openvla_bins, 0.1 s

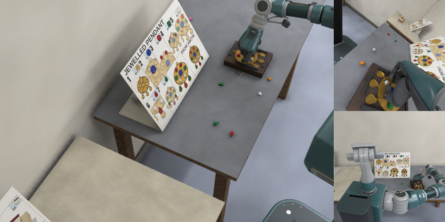R 338 -211 1892, 4 58 81, -56 69 -46, 7, tips 17 30 107, 18 61 108, 6 45 63, -10 43 56, -22 42 51. Base. Camera 1471, -3 -58 -81

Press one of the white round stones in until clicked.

128 128 128 128 128 128 17 128 128 128 128 128 128 128 129 129 128 128 129 128 127 129 128 128 128
